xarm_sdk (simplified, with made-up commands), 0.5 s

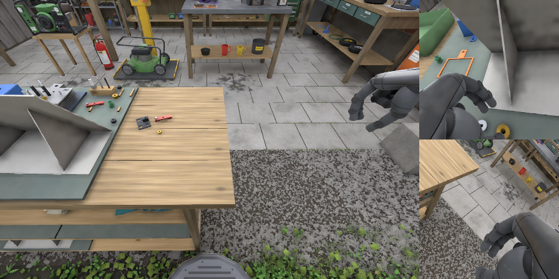R 374 -332 245, 0 0 -100, 97 26 0, 20, tips 15 30 124, 24 64 125, 7 64 125, -10 40 66, -21 39 59. L 331 731 94, 17 -30 -94, -86 -50 1, 37, tips 15 -21 125, 24 -73 125, 6 -73 125, -10 -40 66, -21 -39 59. Base. Head 0 45. Camera 98 1 491, 67 0 -75, 0 -100 0
right.set_servo_cartesian([374.3, -332.2, 244.5, -179.8, -0.2, 105.0])
right.set_gripper_position(176)
right.move_thumb(15.2, 29.5, 124.5)
right.move_index(23.6, 64.4, 125.2)
right.move_middle(6.6, 64.4, 125.3)
right.move_ring(-10.3, 40.4, 65.7)
right.move_little(-21.3, 39.4, 59.3)
left.set_servo_cartesian([330.6, 730.7, 94.1, 179.6, -20.2, -59.7])
left.set_gripper_position(327)
left.move_thumb(15.2, -20.9, 124.5)
left.move_index(23.7, -73.0, 125.3)
left.move_middle(6.2, -72.7, 125.0)
left.move_ring(-9.9, -40.2, 66.3)
left.move_little(-20.8, -39.3, 59.5)
base.move(0.0, 0.0, 0.0)
head.move(0.0, 45.1)

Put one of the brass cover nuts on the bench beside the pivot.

right.set_gripper_position(177)
right.move_thumb(15.2, 29.3, 124.7)
right.move_index(23.6, 64.5, 125.2)
right.move_middle(6.6, 64.5, 125.3)
right.move_ring(-10.3, 40.4, 65.5)
right.move_little(-21.6, 39.4, 58.7)
left.set_servo_cartesian([330.7, 730.7, 57.8, 179.7, -20.1, -59.7])
left.move_thumb(15.4, -20.8, 124.5)
left.move_index(23.7, -73.2, 125.3)
left.move_middle(6.1, -73.2, 124.8)
left.move_ring(-9.8, -40.2, 66.5)
left.move_little(-20.4, -39.3, 59.3)
